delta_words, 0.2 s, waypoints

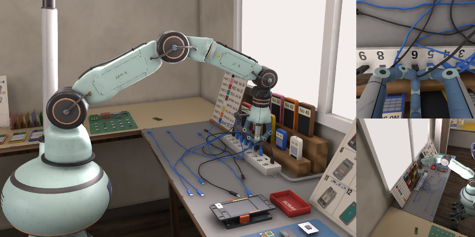R 273 449 1142, -8 100 6, 23 -4 97, 0, tips 0 -6 132, 6 7 133, -8 4 130. Base. Camera 515, -1 29 96, 100 4 0

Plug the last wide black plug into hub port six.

R down 4 tipaway 0t500506496i493492494m504497497 B500500500
